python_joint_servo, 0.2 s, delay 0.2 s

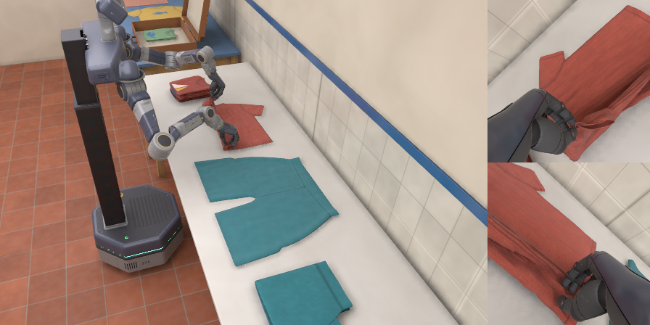R joints 72 61 -100 104 37 -56 39, 498 -256 17, 3 1 -100, 100 7 3, 12, tips 16 33 124, 21 61 125, 4 60 125, -12 55 122, -28 57 110. L joints 10 68 -61 82 48 -104 55, 498 11 128, -37 1 -93, -93 1 37, 0, tips 16 -43 123, 21 -56 125, 4 -55 124, -12 -51 122, -28 -53 110. Torso joints 542. Base. Camera -13 -1881 1226, 27 74 -62, 94 -33 1
right.servo_j([1.257, 1.063, -1.744, 1.821, 0.640, -0.981, 0.678])
right.gripper.move(0.012)
right.move_thumb(0.016, 0.033, 0.124)
right.move_index(0.021, 0.061, 0.125)
right.move_middle(0.004, 0.060, 0.125)
right.move_ring(-0.012, 0.055, 0.122)
right.move_little(-0.028, 0.057, 0.110)
left.servo_j([0.168, 1.181, -1.072, 1.425, 0.834, -1.819, 0.966])
left.gripper.move(0.000)
left.move_thumb(0.016, -0.043, 0.123)
left.move_index(0.021, -0.056, 0.125)
left.move_middle(0.004, -0.055, 0.124)
left.move_ring(-0.012, -0.051, 0.122)
left.move_little(-0.028, -0.053, 0.110)
torso.move(0.542)
base.move(0.000, 0.000, 0.000)

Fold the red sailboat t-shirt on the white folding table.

right.servo_j([1.258, 1.061, -1.746, 1.817, 0.637, -0.978, 0.676])
right.gripper.move(0.013)
right.move_thumb(0.015, 0.033, 0.124)
right.move_index(0.021, 0.062, 0.125)
right.move_middle(0.004, 0.061, 0.125)
right.move_ring(-0.013, 0.056, 0.122)
left.servo_j([0.107, 1.220, -1.035, 1.121, 0.907, -1.767, 0.797])
left.move_thumb(0.017, -0.051, 0.119)
left.move_index(0.021, -0.048, 0.123)
left.move_middle(0.004, -0.054, 0.123)
